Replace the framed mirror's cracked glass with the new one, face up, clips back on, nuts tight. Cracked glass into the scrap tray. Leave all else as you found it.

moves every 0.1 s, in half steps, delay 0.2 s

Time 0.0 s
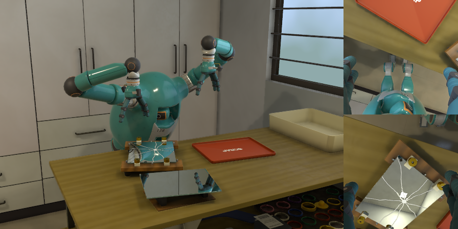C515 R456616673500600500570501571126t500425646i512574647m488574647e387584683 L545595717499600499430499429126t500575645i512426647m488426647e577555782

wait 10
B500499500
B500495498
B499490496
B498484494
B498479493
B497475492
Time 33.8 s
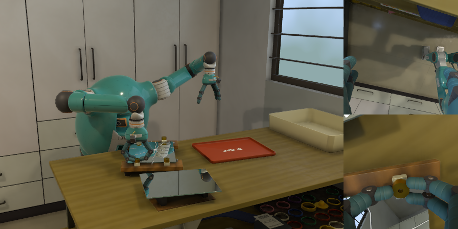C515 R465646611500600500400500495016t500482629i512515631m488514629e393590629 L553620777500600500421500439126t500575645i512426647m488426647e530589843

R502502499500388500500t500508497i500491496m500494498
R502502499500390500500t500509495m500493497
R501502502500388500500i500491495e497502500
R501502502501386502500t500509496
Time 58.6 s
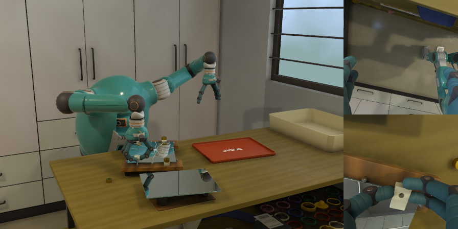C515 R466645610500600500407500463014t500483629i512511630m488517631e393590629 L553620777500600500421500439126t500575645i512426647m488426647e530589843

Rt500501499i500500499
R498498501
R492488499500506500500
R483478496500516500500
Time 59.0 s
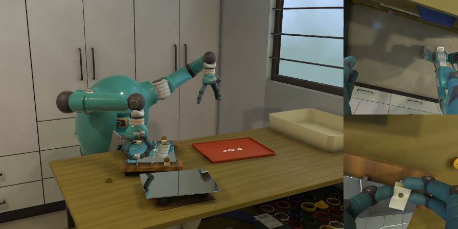C515 R466644610500600500407500463015t500482629i512512630m488516631e394590629 L553620777500600500421500439126t500575645i512426647m488426647e530589843

R472482495500526500500
R461492494500534500500
R455500494500536500500
R457502493500536500500e460490506
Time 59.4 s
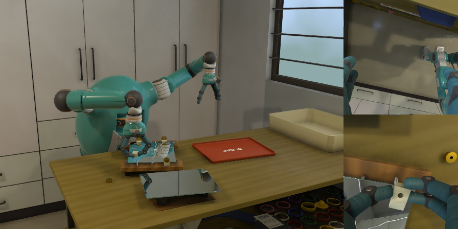C515 R462640609500600500404500474015t500482629i512512630m488516631e390588629 L553620777500600500421500439126t500575645i512426647m488426647e530589843

R457500493500538500500
R457498493500538500500
R455500494500536500500
R455502494500536500500
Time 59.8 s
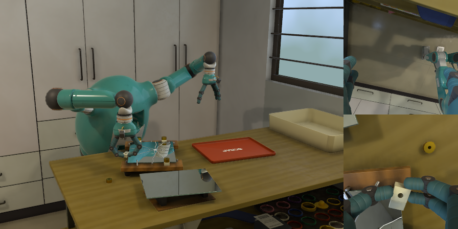C515 R453640608500600500400500501015t500482629i512512630m488516631e382587630 L553620777500600500421500439126t500575645i512426647m488426647e530589843

R457500493500538500500
R457500493500536500500
R457500493500536500500
R457500493503536500500
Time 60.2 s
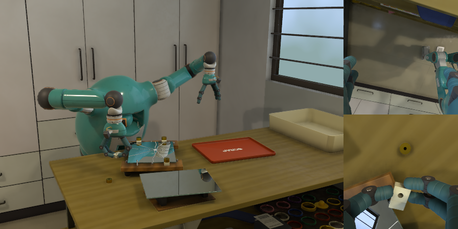C515 R444640606500600499404500529015t500482629i512512630m488516631e373587632 L553620777500600500421500439126t500575645i512426647m488426647e530589843

R457500493503538500500
R457500493500538500500
R458500494498536501500
R458500494500536500500
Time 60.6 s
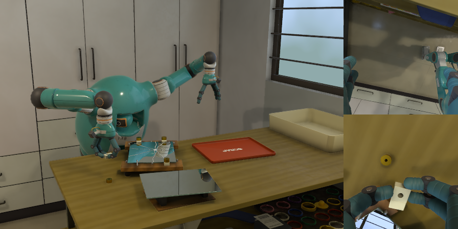C515 R434640605500600500416500554015t500482629i512512630m488516631e365587634 L553620777500600500421500439126t500575645i512426647m488426647e530589843

R458504494500536500500
R462510493500536500500
R472530495500536500500
R479552497500534500500
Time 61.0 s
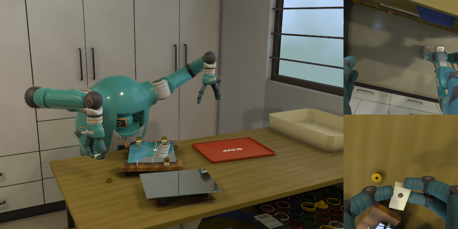C515 R425641603500600500434500575015t500482629i512512630m488516631e358587637 L553620777500600500421500439126t500575645i512426647m488426647e530589843

R489568499500530500500
R496574498500528500500e499508498
R500564500500522500500
R502546499499514498500
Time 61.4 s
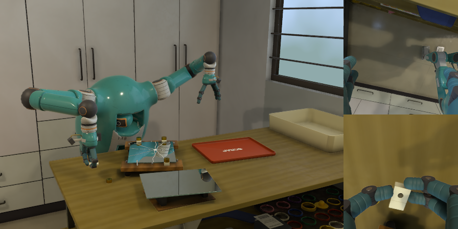C515 R420650602500600500455500589015t500482629i512512630m488516631e355589638 L553620777500600500421500439126t500575645i512426647m488426647e530589843

R500534500
R500522500m500497499
Rt500501500m500499500
R500504500t500499500i500501500m500501500
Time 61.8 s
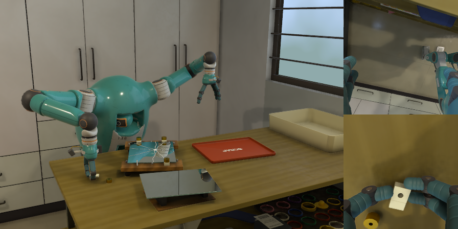C515 R421662602500600500465500594015t500482629i512512630m488516631e355590637 L553620777500600500421500439126t500575645i512426647m488426647e530589843

Rt500498500i500502500m500503500
Rt500496500i500504500m500504501
Rt500495500i500505500m500506501
Rt500493501i500509501m500508501
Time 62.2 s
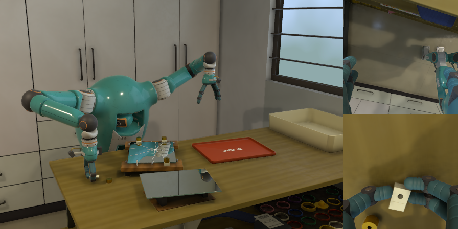C515 R421662602501600500465500594017t500481629i512513630m488516630e355591637 L553620777500600500421500439126t500575645i512426647m488426647e530589843

Rt500493501i500508501m500509501
Rt500494501m500508501
Ri500505501m500506502
Ri500504501
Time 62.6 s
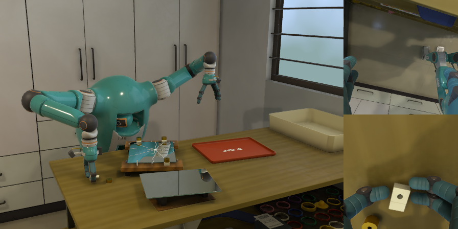C515 R421662602501600500465500594029t500475629i512520630m488522630e355591637 L553620777500600500421500439126t500575645i512426647m488426647e530589843

Ri500504501
Rt500500501
Ri500503501
Rt500503500i500500501m500501501
R498500501t500506499i500497500m500498500
R500482503501502502500t500508498i500495499m500496499
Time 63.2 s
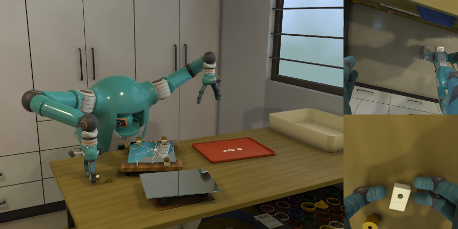C515 R421662602501600500465500594036t500472630i512524630m488525630e355591637 L553620777500600500421500439126t500575645i512426647m488426647e530589843

R500458500500506500500t500508497i500495498m500495498
R500432500500518500500t500499500i500501500m500500501
R501418502500528500500t500495501i500505501m500503501
R510422502500534500500t500494502
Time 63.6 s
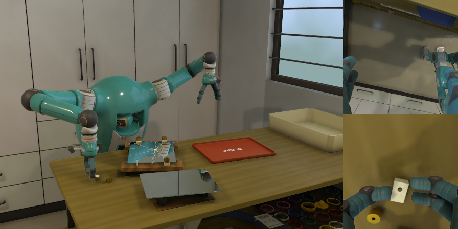C515 R420656602500600500469500595023t500480628i512520629m488521629e355590637 L553620777500600500421500439126t500575645i512426647m488426647e530589843

R521436503500536500500i500503501
R538460504500536500500
R552484505500536500500
R562498507500534500500e550494481
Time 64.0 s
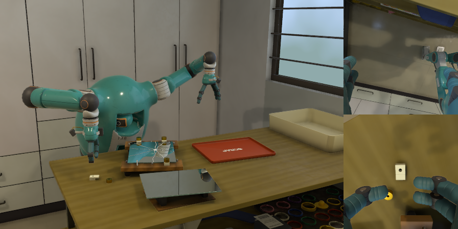C515 R423641603500600500494500600033t500474629i512525630m488524630e356587638 L553620777500600500421500439126t500575645i512426647m488426647e530589843

R563500509500534500500e551494483
R565500508500536500500e552496484
R565502508500536500500e554496486
R563502509500534500500
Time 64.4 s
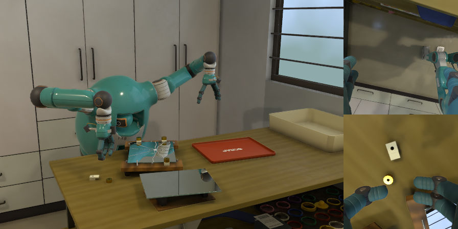C515 R436640605500600500520500598034t500474630i512525631m488525630e366585634 L553620777500600500421500439126t500575645i512426647m488426647e530589843

R565500508499536498500
R565500508499536498500
R565500508499536498500
R563500509500536500500
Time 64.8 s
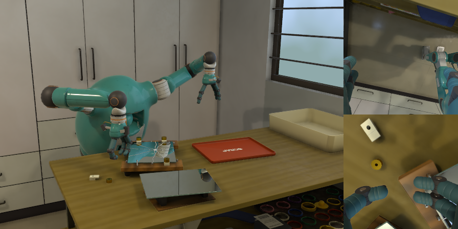C515 R450640606500600500545500589034t500474630i512525631m488525630e378585631 L553620777500600500421500439126t500575645i512426647m488426647e530589843

R562500507500536500500
R562500507499534498500
R565502508499534498500
R563502509499536498500
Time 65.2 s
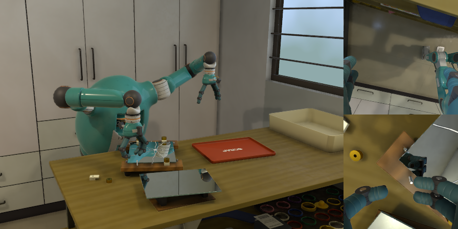C515 R464640608499600500567500574034t500474630i512525631m488525630e391585630 L553620777500600500421500439126t500575645i512426647m488426647e530589843

R563500509502536499500
R562500507502534499500e566494512
R562500507499534498500
R565498508499536498500
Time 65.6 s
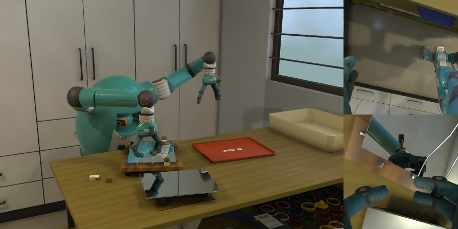C515 R477641610500600501584500554034t500474630i512525631m488525630e404585631 L553620777500600500421500439126t500575645i512426647m488426647e530589843

R562500507499534498500
R555500508499530498500
R545500506500526500500
R525500502500516500500
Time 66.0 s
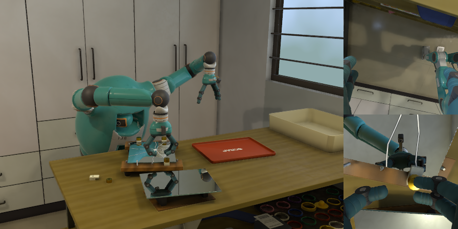C515 R491641612500600500595500531034t500474630i512525631m488525630e418585635 L553620777500600500421500439126t500575645i512426647m488426647e530589843

R508500501
hold
hold
hold
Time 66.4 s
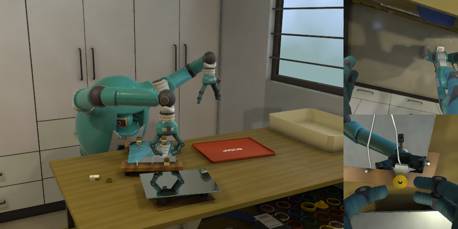C515 R495641613500600500598500521034t500474630i512525631m488525630e425586637 L553620777500600500421500439126t500575645i512426647m488426647e530589843

R500512503t500502500
R498524504t500504499i500498499m500498499
R498530501t500502500i500498500m500498500
R499524498t500502499i500498499
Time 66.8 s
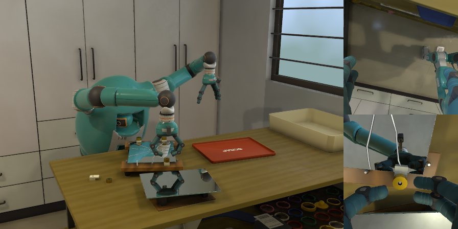C515 R495642613500600500598500521033t500475629i512525631m488525630e425586637 L553620777500600500421500439126t500575645i512426647m488426647e530589843

R500514500t500504498i500497499m500497499
R498506501500502500500t500506497i500496498m500496498
Rt500505499i500496499
R500500500t500497502i500501501m500501501
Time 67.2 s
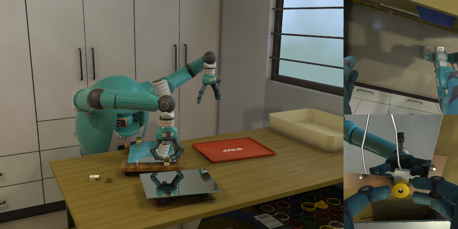C515 R495646613500600500598500521026t500479628i512522630m488522630e424588636 L553620777500600500421500439126t500575645i512426647m488426647e530589843

Rt500494503
Rt500494503
Rt500497501
Rt500500499
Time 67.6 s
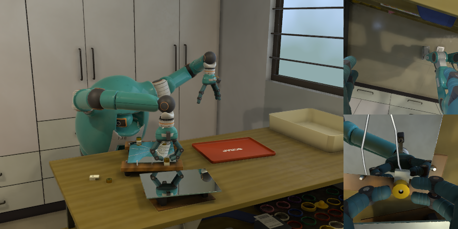C515 R495647613500600500598500521027t500477629i512522630m488521630e424588636 L553620777500600500421500439126t500575645i512426647m488426647e530589843

R503502500t500507499i500496500m500496500
hold
Rt500505500i500495500m500495500
Rt500498500i500495500m500495500
hold
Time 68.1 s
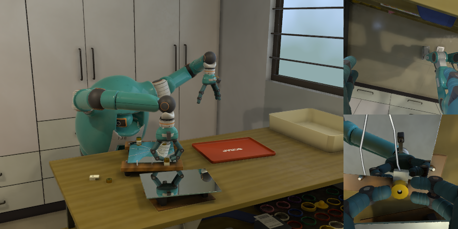C515 R495647613500600500598500521023t500480629i512520630m488519630e424589636 L553620777500600500421500439126t500575645i512426647m488426647e530589843

Ri500495501m500495501
Ri500495500m500495500
Ri500495500m500495500
Rt500505499i500499499m500498499
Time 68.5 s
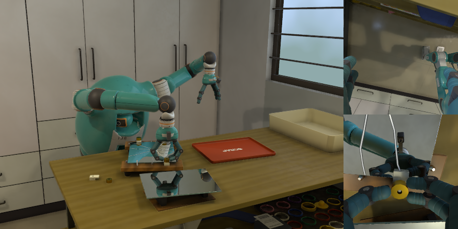C515 R496647613500600500598500521020t500478629i512515630m488515630e424589636 L553620777500600500421500439126t500575645i512426647m488426647e530589843

Rt500511496i500495497m500494496
R497500500t500516492i500492494m500490493
Rt500513493
Rt500513493i500489494m500487493
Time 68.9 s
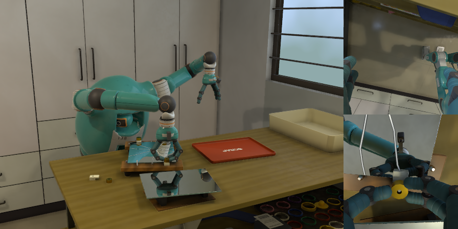C515 R496647613500600500598500521016t500480629i512512630m488514631e425589636 L553620777500600500421500439126t500575645i512426647m488426647e530589843

hold
R500500500498500501500
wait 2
R500500500500454500500
R500500500501408502500
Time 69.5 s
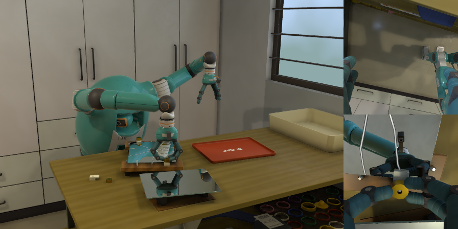C515 R495647613500600500598500521015t500481629i512512630m488514631e424588636 L553620777500600500421500439126t500575645i512426647m488426647e530589843

R498500501500392503500t500514493i500488494m500487493
R500500500498398501500t500513494
R500502500498434501500t500513493
hold
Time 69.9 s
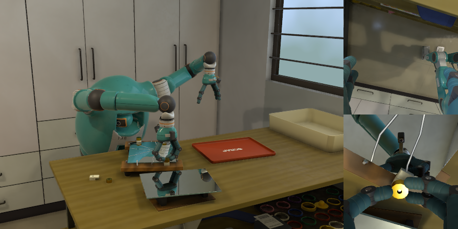C515 R495647613500600500574500567015t500481629i512513631m488513631e424590636 L553620777500600500421500439126t500575645i512426647m488426647e530589843

hold
Rt500515492i500487493m500486492
R502502499500492500500t500517490i500485491m500484490
R502502499501456502500t500518490m500483490
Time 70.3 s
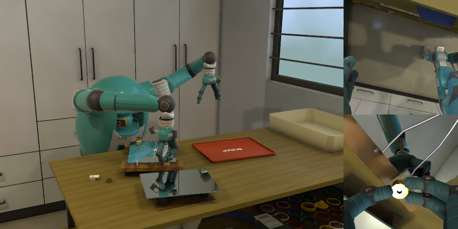C515 R495647613500600500551500586015t500481629i512512631m488513631e424590636 L553620777500600500421500439126t500575645i512426647m488426647e530589843

R500502500500418503500
R503502500498398501500
R503502500498396501500
R503502500498394501500
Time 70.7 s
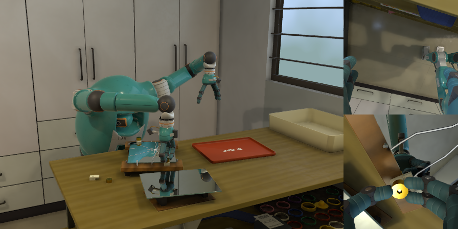C515 R495647613500600500523500597015t500481629i512512631m488513631e424591636 L553620777500600500421500439126t500575645i512426647m488426647e530589843

R503502500500394503500
R504502502501392502500
R504502502500394500500
R504502502500392500500
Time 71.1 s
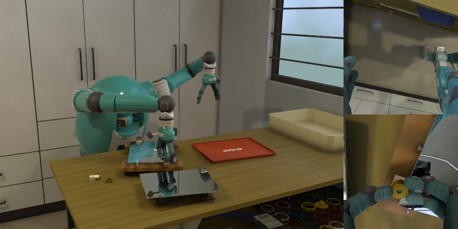C515 R495646613500600500448500585015t500481629i512512631m488513631e424592635 L553620777500600500421500439126t500575645i512426647m488426647e530589843

R505502503498394501500
R504502505498392501500
R504502505500394500500
R504502505501392502500
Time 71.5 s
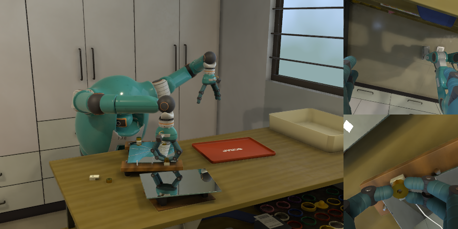C515 R495646612500600500403500524015t500481629i512513631m488514631e424593635 L553620777500600500421500439126t500575645i512426647m488426647e530589843

R502502506501394502500
R504502507500392500500
R504502507500392500500
R502502506501392502500
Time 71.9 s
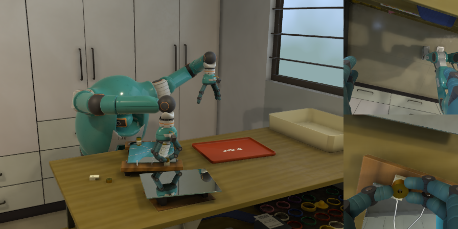C515 R495646612500600500414500449015t500481629i512513631m488514632e424594635 L553620777500600500421500439126t500575645i512426647m488426647e530589843

R501502507501394502500e497498500
R501502507501394502500
R501502507501394502500
R500502506501394502500
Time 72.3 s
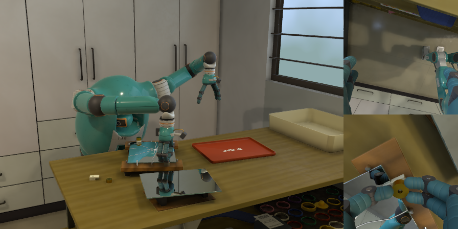C515 R495646612500600500476499403015t500482629i512513631m488514632e424595635 L553620777500600500421500439126t500575645i512426647m488426647e530589843

R500502506501392502500
R500502506501394502500
R500502506501400502500t500512493i500488493m500486492
R500502506501436502500t500504498i500495498m500495498
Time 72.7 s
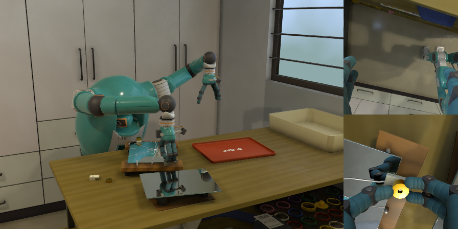C515 R496646612500600499551499414015t500482629i512513631m488514632e424595635 L553620777500600500421500439126t500575645i512426647m488426647e530589843

Rt500499500i500501500m500501500
R498502504501496502500t500498500i500502500m500502500
Rt500497500i500504500m500503500
Rt500496500i500505500m500504500
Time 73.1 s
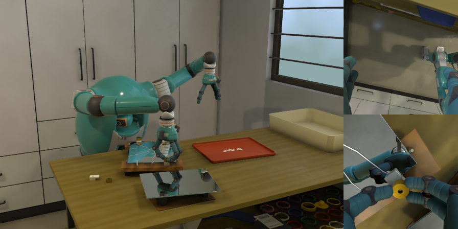C515 R496646613500600499585499447016t500481630i512513631m488515632e424596635 L553620777500600500421500439126t500575645i512426647m488426647e530589843

Rt500495500i500508500m500508499
Rt500498500m500508498
Rm500504499
Ri500502499
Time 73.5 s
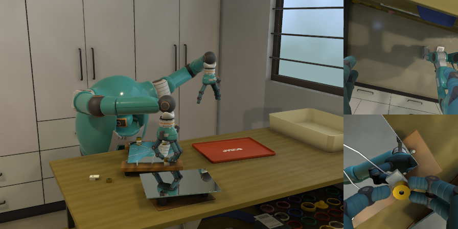C515 R495646613500600500585500447025t500477629i512519631m488519632e424596635 L553620777500600500421500439126t500575645i512426647m488426647e530589843

Rm500499500
hold
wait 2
R500500500502546499500
R500500500502592499500
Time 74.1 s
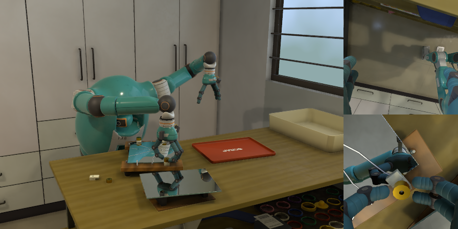C515 R495646613500600500585500447030t500476629i512523630m488523631e424596635 L553620777500600500421500439126t500575645i512426647m488426647e530589843

R500502500499612498500
R500500500499612498500
R500500500499610498500
R500500497500612497500e503488500
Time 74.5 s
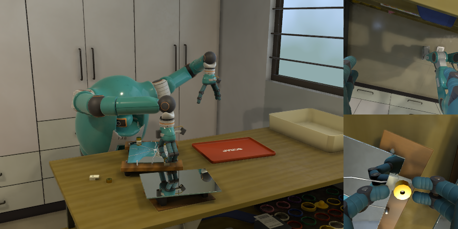C515 R495647613500600500537500407030t500476630i512523630m488523631e424596635 L553620777500600500421500439126t500575645i512426647m488426647e530589843

R502500499500612497500
R500498500499612498500
R498500501500612500500
R500500500502612499500
